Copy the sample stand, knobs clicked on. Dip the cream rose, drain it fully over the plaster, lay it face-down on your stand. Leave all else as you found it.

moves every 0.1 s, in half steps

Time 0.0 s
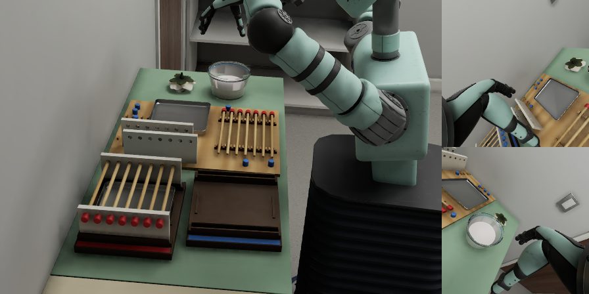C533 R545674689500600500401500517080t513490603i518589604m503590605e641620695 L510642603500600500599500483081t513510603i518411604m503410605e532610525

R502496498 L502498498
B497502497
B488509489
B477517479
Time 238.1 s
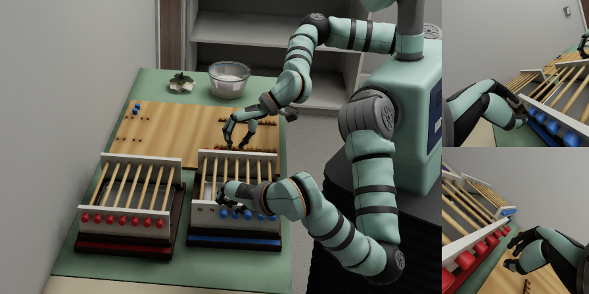C533 R522701565477596483403476498016t513526605i523556606m506553605e576653643 L515689488482589542590533470015t513479604i513439606m505463562e595711471

R552496576 L471440566493500497500t500501500i499504499e452462468
R555496579 L464460582493498497500e443472480
R557498581502500500500 L461484588493498497500e442482492
R555498579 L459498591493500497500e437488499
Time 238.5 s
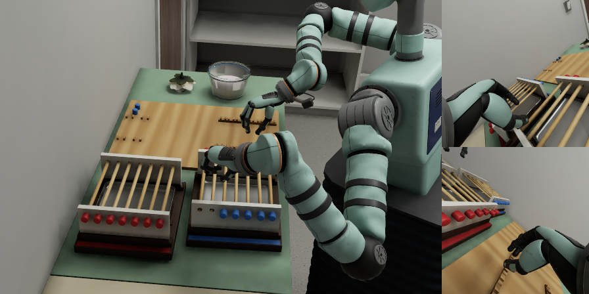C533 R534700583476596483403475498014t513526605i520553606m506553605e581652661 L506683506485592537591528469014t513479604i512442605m505463562e583703466

R552498574 L460504593494500499500e432488504
R546498561 L460506593494498499500e428484507
R533498545 L460506593491498497500e422476508
R521498529 L458506593491500497500e417468513
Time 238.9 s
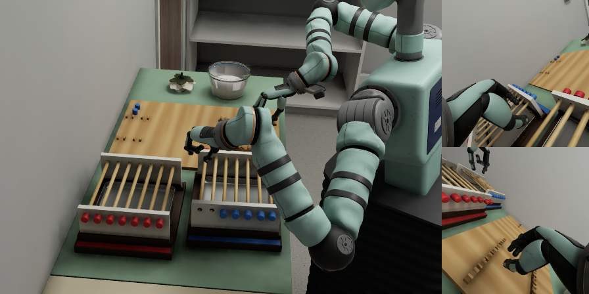C533 R542701595476596483403476498014t513526605i520553606m506553605e588651674 L497685527487594531592523468014t513479604i512442605m505463562e567698467

R510498512 L458506593493500497500e416462517
L460506593493498497500e415456524
L458508593493498497500
R504496501 L458506595494500499500
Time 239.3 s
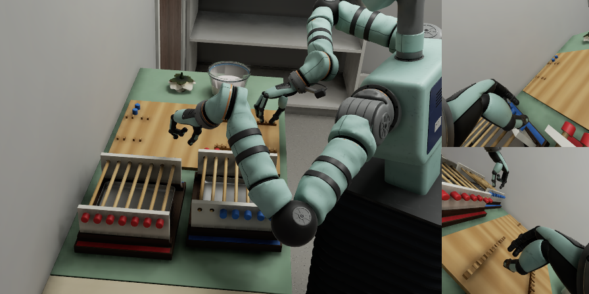C533 R542701595477596483403476498014t513526605i520553606m506553605e590651676 L487687547490596525593518467014t513479604i512442605m505463562e548687471

L460506595494500499500e415450548
L460506593493500497500e417458560
L458508593493500497500e422476575
R502496500 L458508593493498497500e427498590
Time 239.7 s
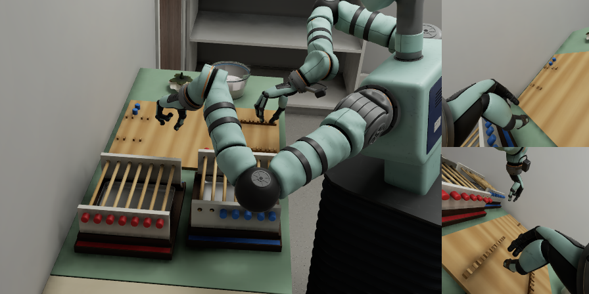C533 R542700596477596483403476498014t513526605i520553606m506553605e590651676 L477690568492598519593514467014t513479604i512442605m505463562e530677484

L458508593493498497500e433514602
L458508595494500499500e442522608
L461508599494502499500e453520612
L461510599491502497500e462514615
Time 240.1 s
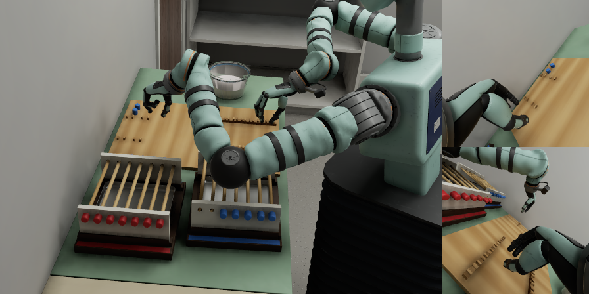C533 R542701595477596483403476498014t513526605i520553606m506553605e589651676 L467693588495599513594509467014t513479604i512442605m505463562e517680507

L461510597491500497500e470508617
L463510596494500499500
L463510596494500499500
L461514597491500497500
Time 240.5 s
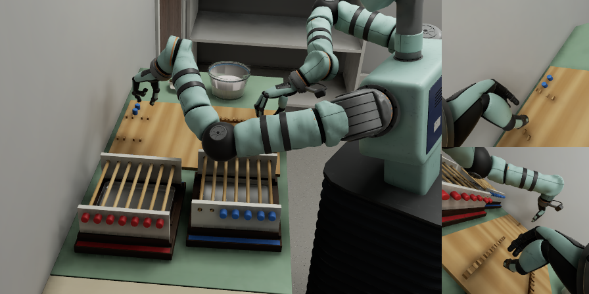C533 R542701595477596483403476498014t513526605i520553606m506553605e589651676 L457696609498600507594504467014t513479604i512442605m505463562e512680532

L463520596491500497500
L467532589494500499500
L471544576496500501500
L478546561496500501500
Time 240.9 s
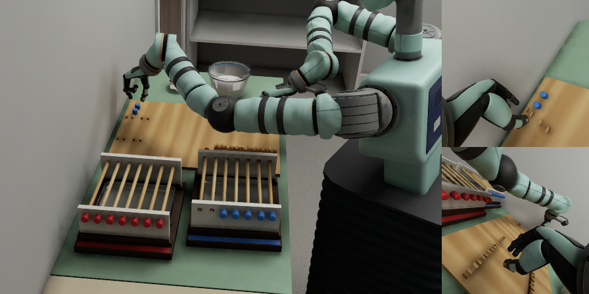C533 R542701596477596483403476498014t513526605i520553606m506553605e589651675 L449705626500600502595500468014t513479604i512442605m505463562e514675556

L487536543496500501500
L495522527
hold
L504500501
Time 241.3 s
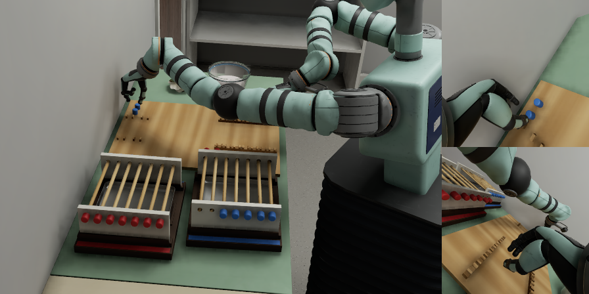C533 R543701596477596483403476498014t513526605i520553606m506553605e589651675 L447709631500600500595500468014t513479604i512442605m505463562e517672566

L506498499
hold
hold
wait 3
L508496497
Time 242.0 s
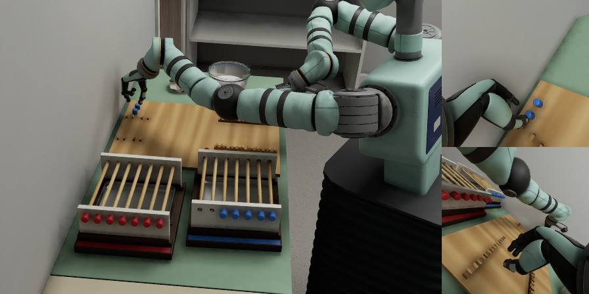C533 R542701596477596483403476498014t513526605i520553606m506553605e589651675 L447709631500600500595500468014t513479604i512442605m505463562e517672566

hold
hold
hold
L506512497
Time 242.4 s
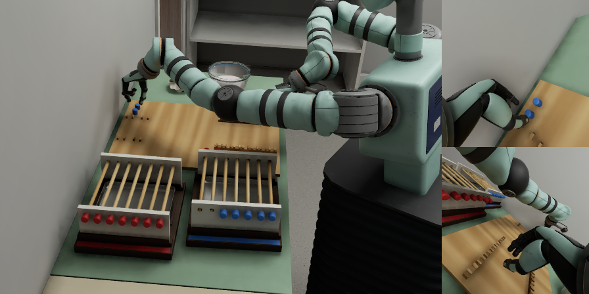C533 R542701595477596483403476498014t513526605i520553606m506553605e589651675 L448709631500600500595500468014t513479604i512442605m505463562e517673565

L506528497
L506530497
L504526497
L504514497
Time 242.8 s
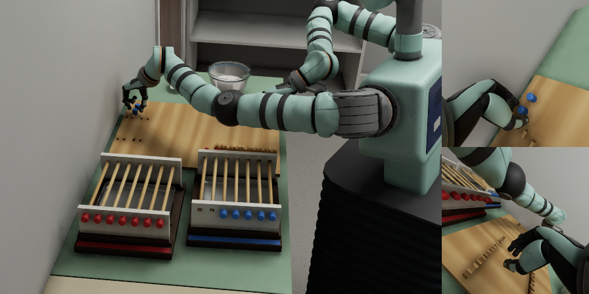C533 R542701595477596483403476498014t513526605i520553606m506553605e589651675 L448716630500600500595500468014t513479604i512442605m505463562e518676565

L506500499
hold
hold
Lt500498500i500502500
Lt500496500i500505500
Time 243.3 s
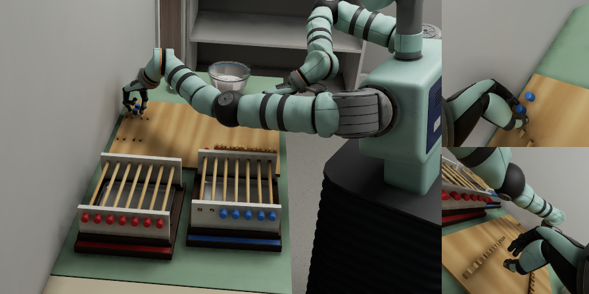C533 R542701595477596483403476498014t513526605i520553606m506553605e589651675 L448717631500600500595500468013t513479604i512443605m505463562e518676565

Lt500496500
Lt500496500i500505500
Lt500496500i501505500
Lt500496500i501505500
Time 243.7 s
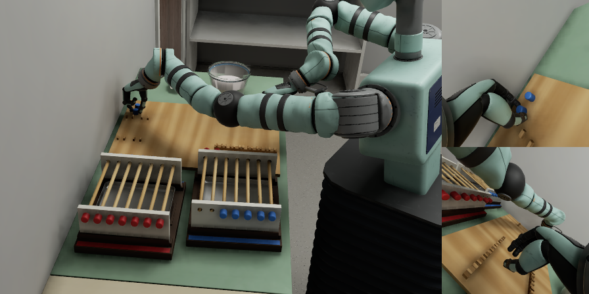C533 R542701595477596483403476498014t513526605i520553606m506553605e589651675 L448717631500600500595500468006t513474604i513448606m505463562e518676565

Lt500498500
Lt500496499i500504499
Lt501492497i501508497m500500498
Lt501488496i501511496m500500497
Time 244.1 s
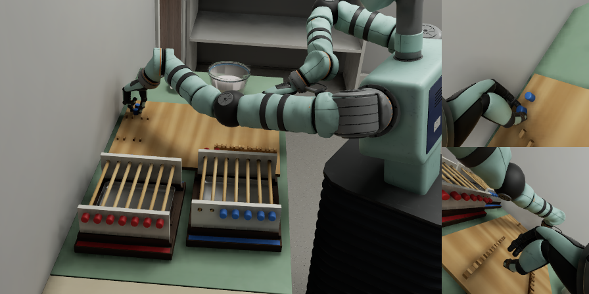C533 R542701595477596483403476498014t513526605i520553606m506553605e589651675 L448717631500600500595500468005t513474604i513450605m505463561e518676565

Li502511496
Lt501488496i502512496m500500497
Lm500500497
hold
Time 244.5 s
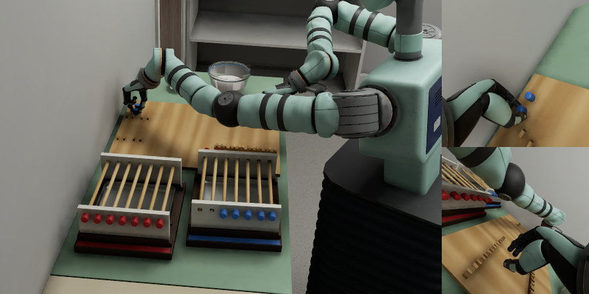C533 R542701595477596483403476498014t513526605i520553606m506553605e589651675 L448717631500600500595500468004t513473604i513450605m505463558e518676565

hold
L504480499m500500497
L506462499
L506446499
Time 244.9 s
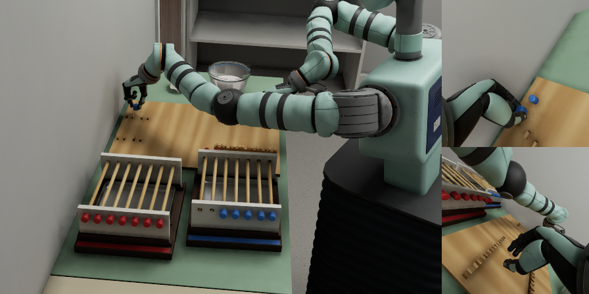C533 R542701596477596483403476498014t513526605i520553606m506553605e589651675 L448712631500600500595500468004t513473604i513450605m506463555e517675565

L504434499m500500498
L504422499
L506416497
L506420497
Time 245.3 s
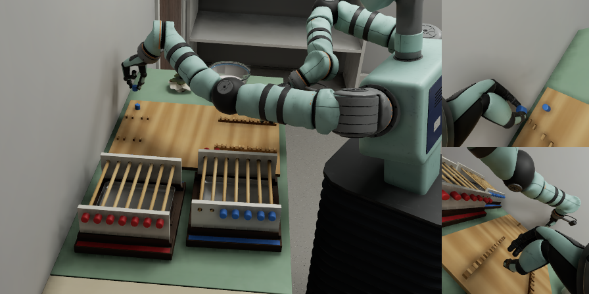C533 R542701596477596483403476498014t513526605i520553606m506553605e589651675 L448695631500600500595500468004t513473604i513450605m506463553e516668565

L504430499
L504448499
L506464499
L506480497
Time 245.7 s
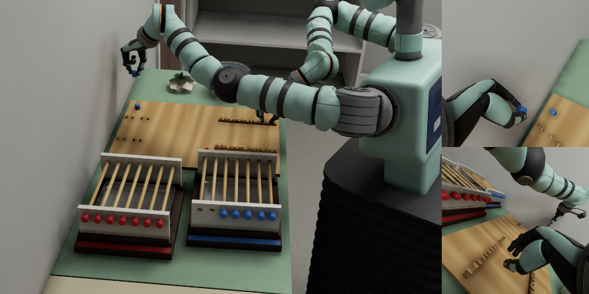C533 R542701596477596483403476498014t513526605i520553606m506553605e589651675 L448685631500600500595500468004t513473604i513450605m506463553e517661567

hold
L504496499
hold
hold
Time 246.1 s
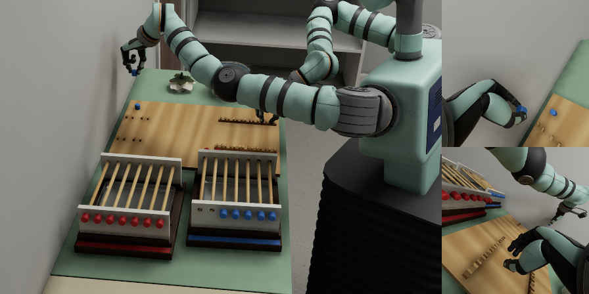C533 R542701596477596483403476498014t513526605i520553606m506553605e589651675 L448685631500600500595500468004t513473604i513450605m506463553e517661568

B499500501
B494500509
B484499525
B473497541
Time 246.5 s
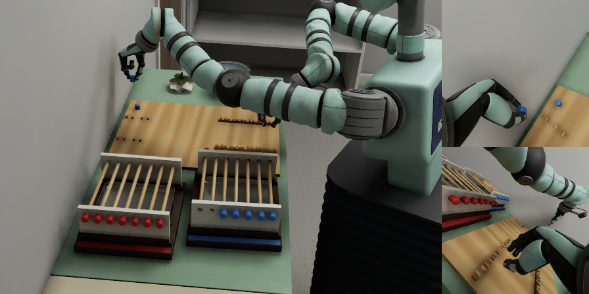C533 R544701589478596482403476493014t513526605i520553606m506553605e588651672 L448686619500600500596500473004t513473604i513450605m506463553e520661562

B464496553
B459496561
B457496564
B459496561
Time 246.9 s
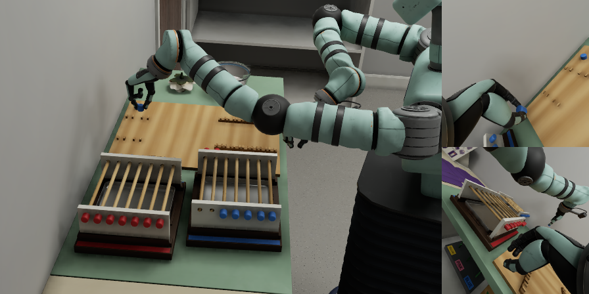C533 R561700562481596479406476475014t513526605i520553606m506553605e587651654 L461685574500600501600500492004t513473604i513450605m506463553e539661533

B465496553
B473497541
B484499526
hold
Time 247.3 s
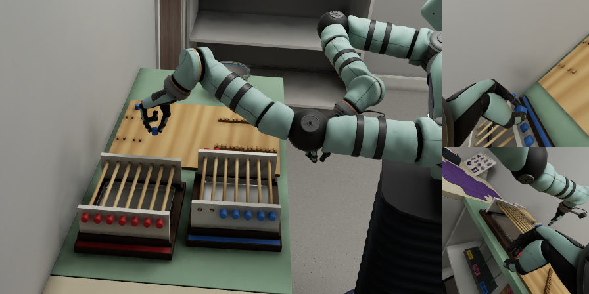C533 R571700550483596476410476465014t513526605i520553606m506553605e587651642 L471685550500600501600500503004t513473604i513450605m506463553e556660516

hold
hold
hold
hold
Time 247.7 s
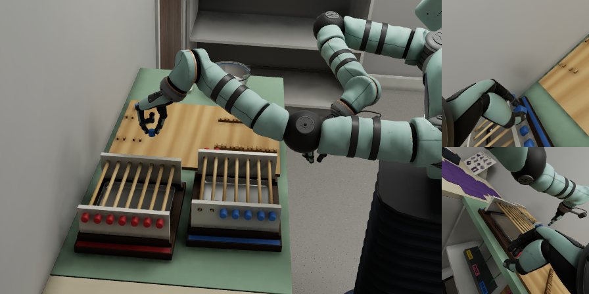C533 R570701550484596476409476465014t513526605i520553606m506553605e587651641 L469686551500600500600500502004t513473604i513450605m506463553e555661515

hold
hold
hold
hold
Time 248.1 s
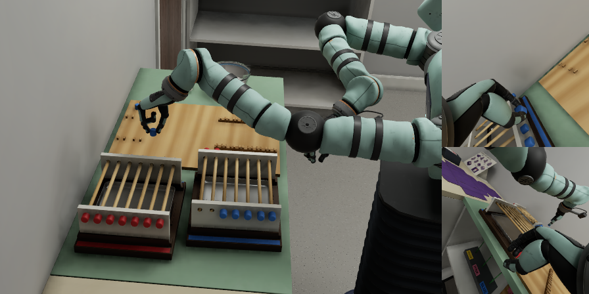C533 R570701550484596476410476465014t513526605i520553606m506553605e587651641 L469685551500600500600500502004t513473604i513450605m506463553e556661515

hold
R486488502500502500500 L506492491506498499500
R467480506500506500500 L507488482513496496500
R447476510500510500500 L505486473521492492500
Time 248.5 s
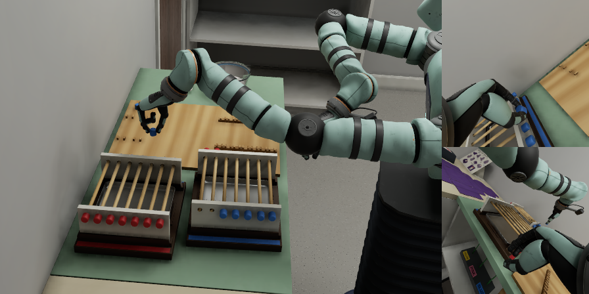C533 R565698551483596477408476468014t513526605i520553606m506553605e587650642 L470684549502600507600497504004t513473604i513450605m506463553e555661513

R429476513500512500500 L504488465526490489500t502489497m500499499
R418480517500514500500 L507488460530490488500
R412484518498516502500 L510488455530490488500
R412490518498516502500e497504494 L514492455532488486500
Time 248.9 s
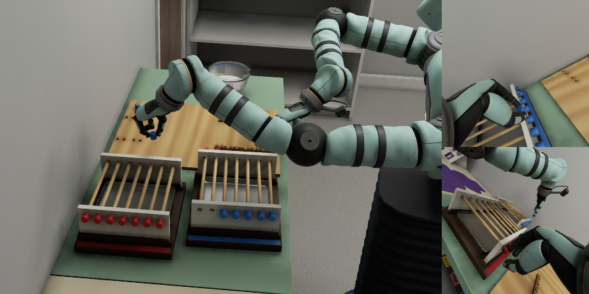C533 R545695555481596478405476478014t513526605i520553606m506553605e588649643 L471682540510595531598486511005t513473604i513450605m506462553e555662505

R412496518500516500500e496504487 L520496454532488486500
R410500518500516500500e495510483 L525500449530490488500
R412504518498516502500e492518477 L527502446530490488500
R416516517498514502500e491526473 L529506446532488486500
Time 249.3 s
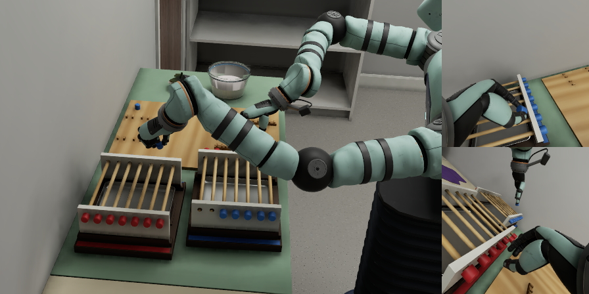C533 R525696558479596480403477490014t513526605i520553606m506553605e586650639 L475683529515583554595474515005t513473604i513450605m506462552e557669492

R422524518500514502500 L529506446532488486500
R439522509500512502500 L531504446532490488500
R459518497500508502500 L533506445532490488500
R481508483 L532504443532490488500
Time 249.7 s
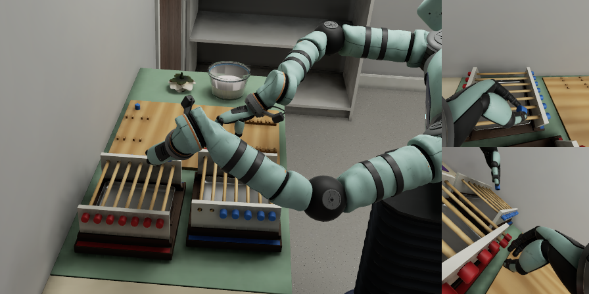C533 R512701559478596482403477497014t513526605i520553606m506553605e585655632 L482684517516566574591461515005t513473604i513450605m506462552e563677480

R497502474 L534506441532490486500
R503498483 L534506441530490486500
R503496495 L534506441530490488500
R502496502498500500500 L536508443532488488500
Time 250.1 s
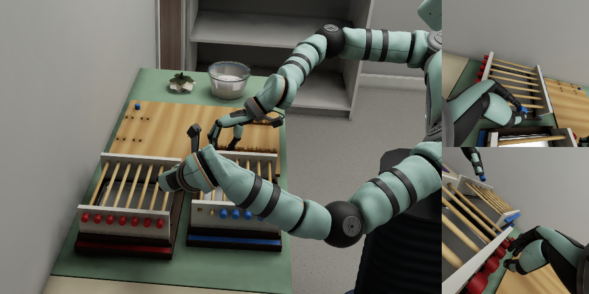C533 R512701556477596482403476497014t513526605i520553606m506553605e584656628 L489686504514544589586450511005t513473604i513450605m506462552e570684469

Ri500500499 L538512442532488486500
R504498501 L541518444532490486500
L543524445532490488500
L549530446530490488500
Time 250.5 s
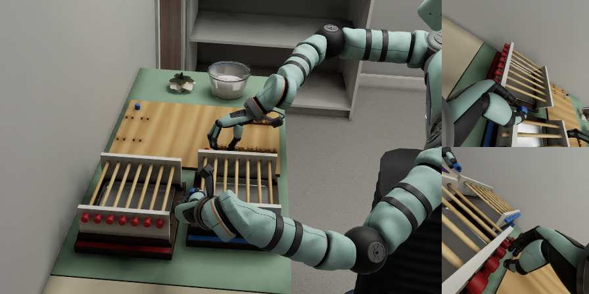C533 R512701556477596482403476497014t513526605i520552605m506553605e584656628 L497690491509519598579439505005t513473604i513450605m506462552e581692460

L552534450530490488500
L546538463526492489500
Ri499500501 L537538479521494492500
L521534502511496496500
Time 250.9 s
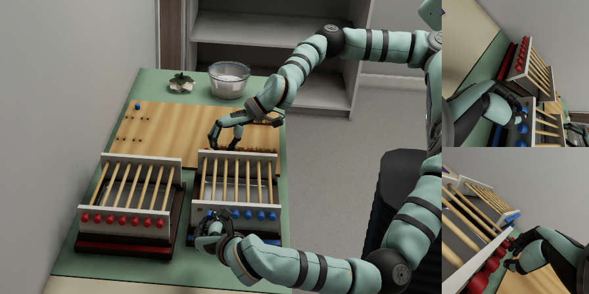C533 R512701556477596482403476497014t513526605i520553605m506553605e584656628 L506698484503501600575434498005t513473604i513450605m506462552e592701455

L509526519504500497500e503526516
L505514515
L501502508
hold
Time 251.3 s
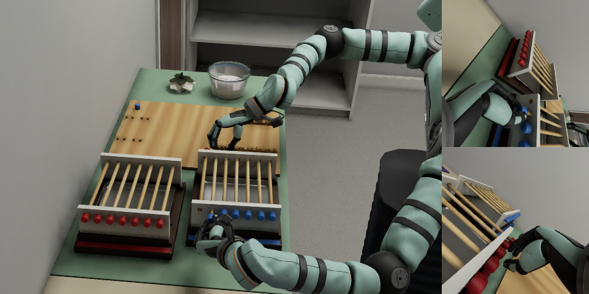C533 R512701556477596482403476497014t513526605i519552606m506553605e584656628 L506702487503500600574433497005t513473604i513450605m506462552e594705457

hold
hold
Ri501500499
hold
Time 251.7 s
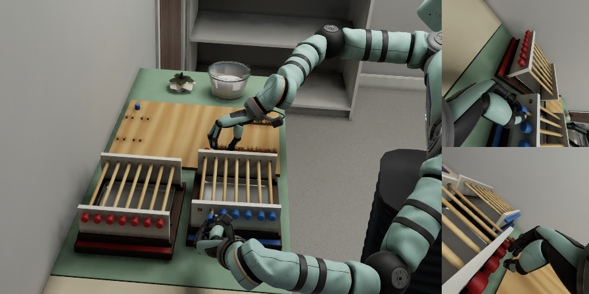C533 R512701556477596482403476497014t513526605i520552605m506553605e584656628 L506702487504500600574433497005t513473604i513450605m506462552e593705457

hold
Ri500501500
hold
hold
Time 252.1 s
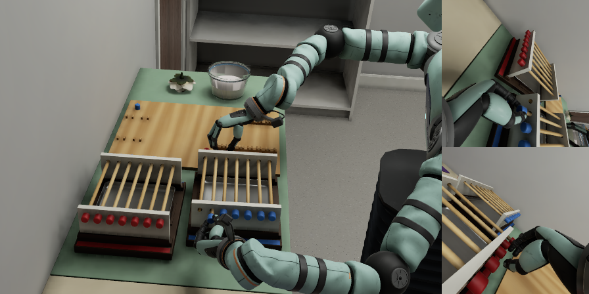C533 R512701556477596482403476497014t513526605i520553605m506553605e584656628 L506702487504500600574433497005t513473604i513450605m506462552e593705457

L502496502
R502496502
hold
hold
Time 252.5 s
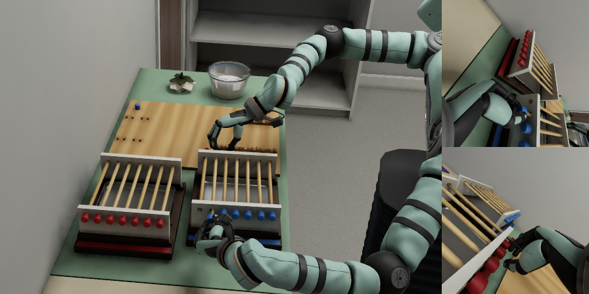C533 R512701556477596482403476497014t513526605i520553605m506553605e584656628 L506702487504500600574433497005t513473604i513450605m506462552e593705457

L503496508
R502496500 L505496515500498502500
L505496517
L505498515
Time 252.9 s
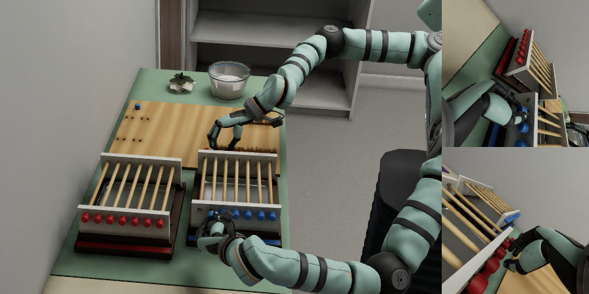C533 R511701556477596482403476497014t513526605i520553605m506553605e584656628 L506702489503500600575434498005t513473604i513450605m506462552e594706458

hold
L503496504
hold
Lt500488497
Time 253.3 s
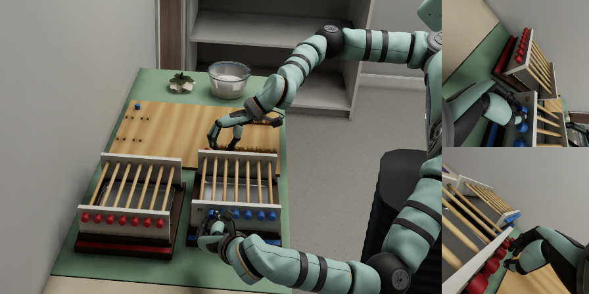C533 R511701556477596482403476497014t513526605i520553605m506553605e584656628 L506702490503500600575434498005t514473604i513450605m506462552e594707458

hold
Ri500500501
hold
hold
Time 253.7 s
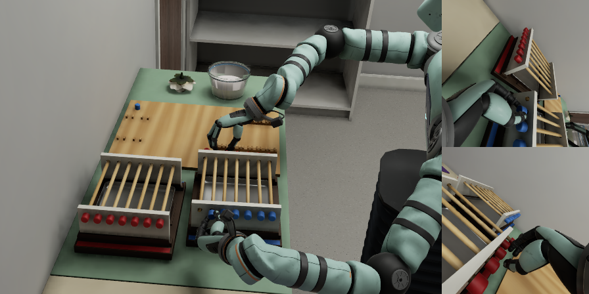C533 R511701556477596482403476497014t513526605i520553606m506553605e584656628 L506702490503500600575434498005t513473605i513450605m506462552e594707458

L503496506
L504496509
hold
Lt501491497i502509497
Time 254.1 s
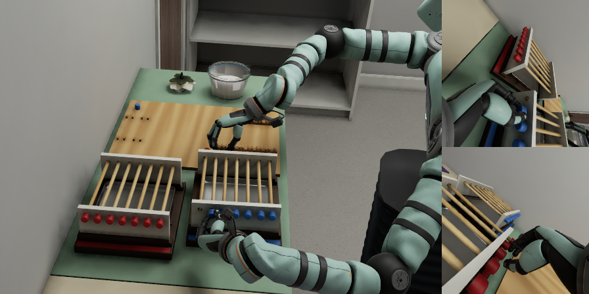C533 R511701556477596482403476497014t513526605i520552606m506553605e584656628 L506702491503500600575434498005t513473605i513450605m506462552e595707458

Lt500497499i500503499
Ri501500499 Lt500501500i500499500
Lt500501500i499499500
Ri501501499 L503496504t500502500i500498500
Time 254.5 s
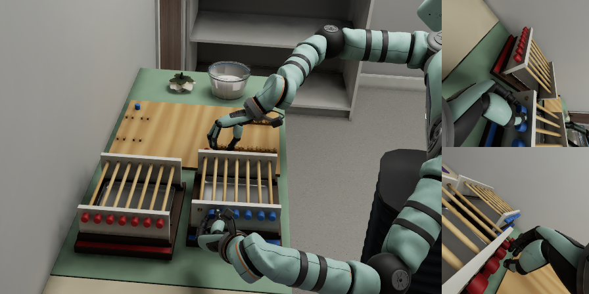C533 R511701556477596482403476497014t513526605i520552605m506553605e584656628 L506702491503500600575434498007t513475605i513448605m506462552e595707458

Lt500502500i500498500
Lt500504500i500496500
Ri500501501 Lt500502500m500500502
Lm500503504
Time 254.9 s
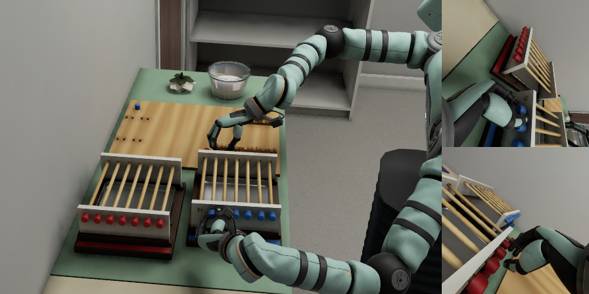C533 R511701556477596482403476497014t513526605i520553605m506553605e584656628 L506702491503500600575434498012t512478605i513445605m506462553e595707458

Lm500502506
L502496498
L501496482m500499506
L500494467m500499503
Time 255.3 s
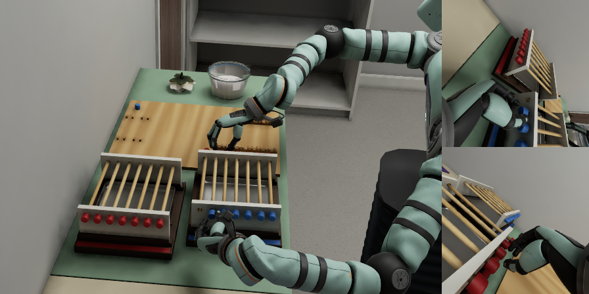C533 R511701556477596482403476497014t513526605i520553605m506553605e584656628 L506702488503500600575434498011t512478605i513444605m506464560e594706457

L491488471493502507500m500499503
L478480482485506517500
L470476489480510522500
Ri499500500 L468474494476510525500
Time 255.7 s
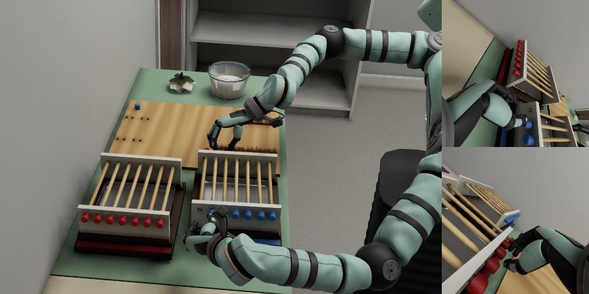C533 R511701556477596482403476497014t513526605i520553605m506553605e584656628 L501698484508512599583444500012t512478605i513444605m506463562e588701458

L475474494476510525500
L483478497476510525500
L489482498476510527500
Ri501500500 L493484497476510527500
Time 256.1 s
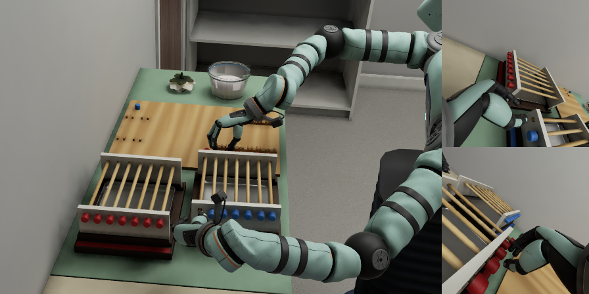C533 R511701556477596482403476497014t513526605i519553605m506553605e584656628 L496695482511532594592462502012t512478605i513444605m506463562e582695459

L496486499476510527500
L500488500476510525500
L502488502476510525500
L504488501476510527500
